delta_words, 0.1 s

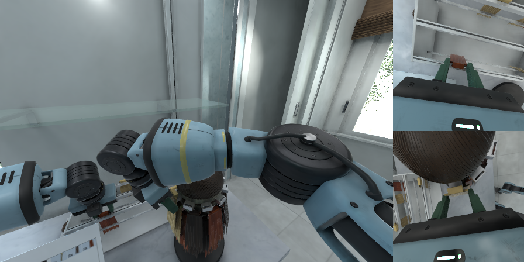R -79 323 288, 34 91 24, 56 1 -83, 45. L -335 433 344, -17 94 30, 88 1 47, 39. Base. Camera 597, 0 34 94, 100 0 0

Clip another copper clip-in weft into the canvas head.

R down 2 close 11 L down 1 close 24 B500500500
